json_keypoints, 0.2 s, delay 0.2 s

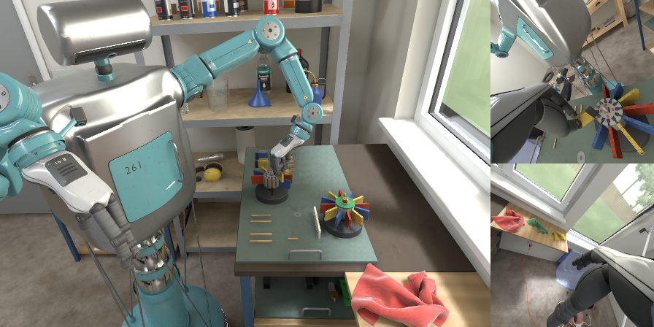R 391 -266 1218, 0 0 -100, 100 0 0, 96, tips 15 -12 123, 21 106 124, 4 106 125. L 312 377 946, -2 -2 -100, 41 91 -3, 0, tips 15 -40 124, 17 -56 125, 7 -45 62. Base. Camera 770 -412 1541, -52 68 -52, 81 58 -6
{"right": {"points": [390.7, -266.4, 1338.3, 332.6, -266.5, 1218.3, 448.6, -266.4, 1218.2], "thumb": [15.0, -12.0, 123.1], "index": [21.2, 105.6, 124.3], "middle": [4.0, 106.3, 125.3]}, "left": {"points": [314.6, 379.8, 1065.7, 316.4, 386.6, 945.5, 308.1, 368.3, 946.0], "thumb": [15.2, -39.6, 123.8], "index": [16.7, -55.8, 124.7], "middle": [6.8, -44.7, 62.5]}, "base": [0.0, 0.0, 0.000]}

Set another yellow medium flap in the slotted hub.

{"right": {"points": [390.5, -266.6, 1338.2, 332.4, -266.6, 1218.2, 448.4, -266.6, 1218.1]}, "left": {"points": [314.4, 379.6, 1061.2, 316.6, 386.2, 941.0, 308.2, 367.5, 941.5], "thumb": [16.0, -47.8, 121.2], "index": [17.9, -47.6, 121.7], "middle": [6.8, -44.7, 62.4]}, "base": [0.1, 0.1, 0.000]}
